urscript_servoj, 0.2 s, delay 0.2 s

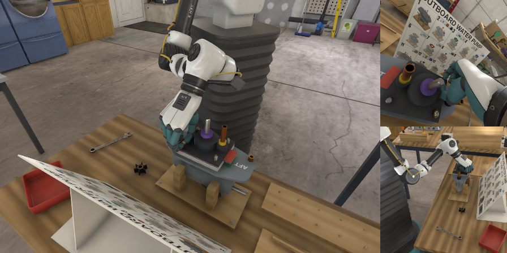R joints 7 25 102 -8 -92 62, 429 -447 192, 0 0 -100, 45 -89 0, 2, tips 17 34 107, 18 60 109, 6 43 74, -10 40 66, -22 39 60. Torso joints 450. Base. Camera 797 -609 562, -71 35 -61, 44 90 1
servoj([0.1228, 0.4356, 1.7843, -0.1395, -1.6074, 1.0886])
rq_move(249)
set_thumb([0.017, 0.034, 0.107])
set_index([0.018, 0.060, 0.109])
set_middle([0.006, 0.043, 0.074])
set_ring([-0.010, 0.040, 0.066])
set_little([-0.022, 0.039, 0.060])
set_torso([0.450])
set_base([0.000, 0.000, 0.0000])

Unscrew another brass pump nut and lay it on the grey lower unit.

servoj([0.0090, 0.5872, 1.8674, 0.1060, -1.4139, 0.8848])
rq_move(254)
set_thumb([0.019, 0.046, 0.099])
set_index([0.021, 0.045, 0.100])
set_middle([0.006, 0.043, 0.071])
set_ring([-0.010, 0.040, 0.063])
set_little([-0.021, 0.039, 0.058])
set_base([0.000, 0.000, 0.0005])
